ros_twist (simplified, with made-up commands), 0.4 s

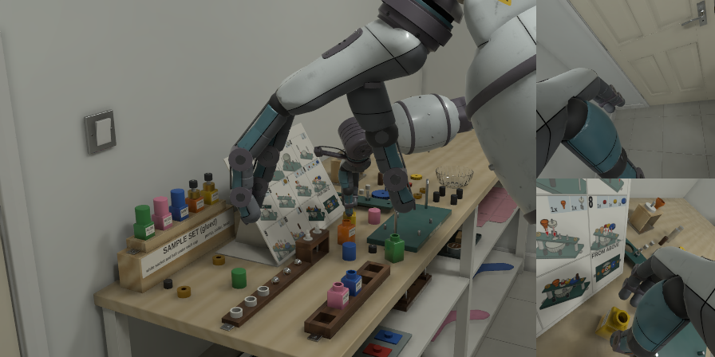R 575 -745 82, 0 0 -100, -12 -99 0, 49, tips 21 23 153, 33 93 154, 9 93 155. L 699 398 517, 0 0 -100, -100 0 0, 119, tips 21 14 152, 30 -130 154, 6 -130 154. Base. Camera 731 994 733, 4 -95 -31, -100 -3 -3

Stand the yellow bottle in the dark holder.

right_twist: {linear: {x: 0.001, y: 0.002, z: -0.063}, angular: {x: 0.00, y: 0.02, z: 0.00}}
right_gripper: {position: 0.041}
right_thumb: {thumb_x: 0.002, thumb_y: 0.016, thumb_z: 0.000}
right_index: {index_x: 0.000, index_y: -0.010, index_z: 0.000}
right_middle: {middle_x: 0.000, middle_y: -0.013, middle_z: 0.000}
left_twist: {linear: {x: 0.000, y: 0.000, z: 0.000}, angular: {x: 0.00, y: 0.00, z: 0.00}}
left_gripper: {position: 0.119}
left_thumb: {thumb_x: 0.000, thumb_y: 0.000, thumb_z: 0.000}
left_index: {index_x: 0.000, index_y: 0.000, index_z: 0.000}
left_middle: {middle_x: 0.000, middle_y: 0.000, middle_z: 0.000}
cmd_vel: {linear: {x: 0.000, y: 0.000}, angular: {z: 0.000}}
